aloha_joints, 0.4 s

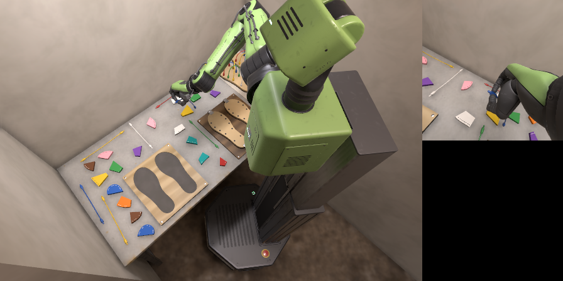R joints -48 75 127 -61 119, 332 -411 169, 19 9 -98, 64 -77 6, 0, tips 17 35 106, 19 56 108, 6 44 65, -10 42 57. Torso joints 846. Base. Camera 275 323 1105, -6 -49 -87, -99 11 1
[-0.830, 1.302, 2.209, -1.058, 2.083, 0.00, 0.017, 0.035, 0.106, 0.019, 0.056, 0.108, 0.006, 0.044, 0.065, -0.010, 0.042, 0.057, 0.846, 0.000, 0.000, 0.000]

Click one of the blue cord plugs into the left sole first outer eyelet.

[-0.918, 1.498, 2.233, -0.935, 2.078, 0.00, 0.018, 0.039, 0.105, 0.019, 0.052, 0.105, 0.006, 0.044, 0.065, -0.010, 0.042, 0.057, 0.846, 0.000, 0.000, 0.000]
